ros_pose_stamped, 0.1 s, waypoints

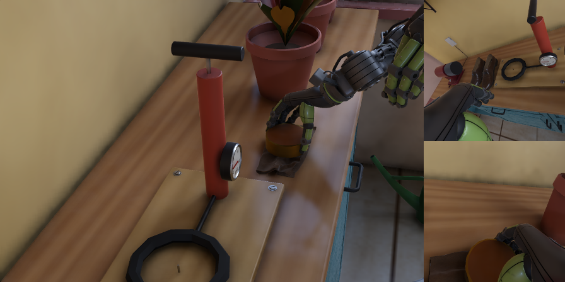R 448 -292 29, 39 9 -92, 28 -96 3, 84, tips 15 -2 125, 21 96 125, 4 98 125, -12 91 122, -27 92 108. L 412 52 320, 0 0 -100, -100 0 0, 96, tips 15 12 123, 21 -106 124, 4 -106 125, -13 -107 122, -28 -104 102. Camera 910 589 700, -26 -79 -56, -93 35 -6
right_pose: {position: {x: 0.4480, y: -0.2915, z: 0.0295}, orientation: {x: -0.969, y: -0.144, z: -0.202, w: 0.014}}
right_gripper: {position: 0.0842}
right_thumb: {thumb_x: 0.0146, thumb_y: -0.0022, thumb_z: 0.1247}
right_index: {index_x: 0.0207, index_y: 0.0962, index_z: 0.1252}
right_middle: {middle_x: 0.0039, middle_y: 0.0977, middle_z: 0.1253}
right_ring: {ring_x: -0.0123, ring_y: 0.0914, ring_z: 0.1217}
right_little: {little_x: -0.0274, little_y: 0.0916, little_z: 0.1083}
left_pose: {position: {x: 0.4117, y: 0.0517, z: 0.3201}, orientation: {x: -0.707, y: 0.707, z: 0.001, w: 0.000}}
left_gripper: {position: 0.0960}
left_thumb: {thumb_x: 0.0150, thumb_y: 0.0120, thumb_z: 0.1231}
left_index: {index_x: 0.0211, index_y: -0.1056, index_z: 0.1242}
left_middle: {middle_x: 0.0040, middle_y: -0.1062, middle_z: 0.1253}
left_ring: {ring_x: -0.0126, ring_y: -0.1069, ring_z: 0.1215}
left_little: {little_x: -0.0282, little_y: -0.1044, little_z: 0.1022}

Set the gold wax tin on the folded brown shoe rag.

right_pose: {position: {x: 0.4477, y: -0.2922, z: 0.0251}, orientation: {x: -0.969, y: -0.138, z: -0.205, w: 0.011}}
right_gripper: {position: 0.0695}
right_thumb: {thumb_x: 0.0160, thumb_y: 0.0298, thumb_z: 0.1247}
right_index: {index_x: 0.0202, index_y: 0.0769, index_z: 0.1262}
right_middle: {middle_x: 0.0041, middle_y: 0.0871, middle_z: 0.1252}
right_ring: {ring_x: -0.0117, ring_y: 0.0876, ring_z: 0.1218}
right_little: {little_x: -0.0279, little_y: 0.0927, little_z: 0.1076}
left_pose: {position: {x: 0.4115, y: 0.0513, z: 0.3202}, orientation: {x: -0.707, y: 0.707, z: 0.001, w: 0.000}}
